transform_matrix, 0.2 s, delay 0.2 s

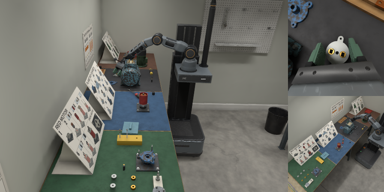R 41 -664 28, 48 -52 -71, -73 -69 1, 60. Base. Camera 2109 -397 840, -89 0 -45, -2 100 4
matrix: 0.489 -0.726 0.483 0.041 -0.511 -0.687 -0.516 -0.664 0.707 0.006 -0.707 0.028; gripper: 0.060
base: 0.000 0.000 0.000

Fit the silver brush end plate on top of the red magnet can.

matrix: 0.475 -0.745 0.469 0.041 -0.524 -0.667 -0.529 -0.661 0.707 0.006 -0.707 0.070; gripper: 0.050
